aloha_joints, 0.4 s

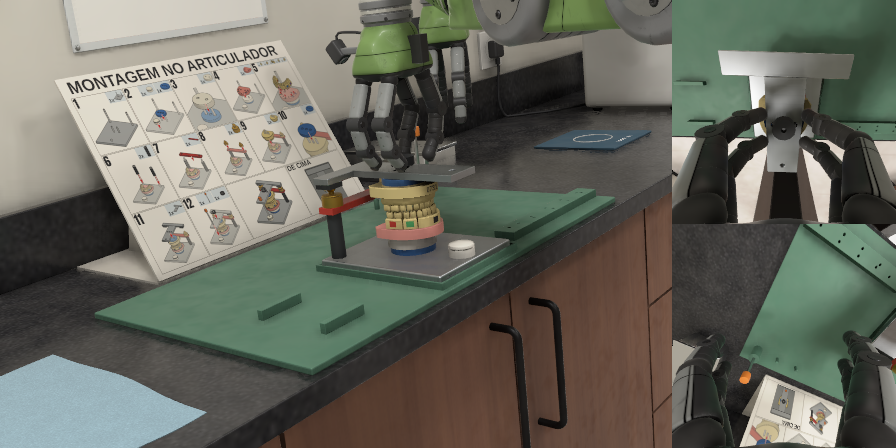R joints 4 13 67 32 122 145 -4, 587 -238 146, 0 0 -100, -53 85 0, 126, tips 19 -74 146, 18 74 147, -18 74 147, -18 -74 147. L joints -24 -18 95 34 123 144 -122, 464 31 139, 0 1 -100, 2 -100 -1, 37, tips 18 27 147, 18 -27 146, -18 -26 146, -18 27 146. Torso joints 794. Base. Camera -194 808 327, 69 -68 -25, -72 -68 -13
[-0.414, -0.318, 1.657, 0.595, 2.138, 2.518, -2.137, 0.29, 0.018, 0.027, 0.147, 0.018, -0.027, 0.146, -0.018, -0.026, 0.146, -0.018, 0.027, 0.146, 0.077, 0.220, 1.165, 0.561, 2.131, 2.529, -0.068, 1.00, 0.019, -0.074, 0.146, 0.018, 0.074, 0.147, -0.018, 0.074, 0.147, -0.018, -0.074, 0.147, 0.794, 0.000, 0.000, 0.000]

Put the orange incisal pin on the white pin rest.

[-0.407, -0.297, 1.693, 0.606, 2.025, 2.657, -2.239, 0.30, 0.018, 0.027, 0.146, 0.018, -0.027, 0.146, -0.018, -0.027, 0.146, -0.018, 0.027, 0.146, 0.081, 0.238, 1.141, 0.570, 2.150, 2.514, -0.057, 0.84, 0.019, -0.060, 0.147, 0.018, 0.060, 0.147, -0.018, 0.061, 0.147, -0.018, -0.060, 0.147, 0.794, 0.000, 0.000, 0.000]
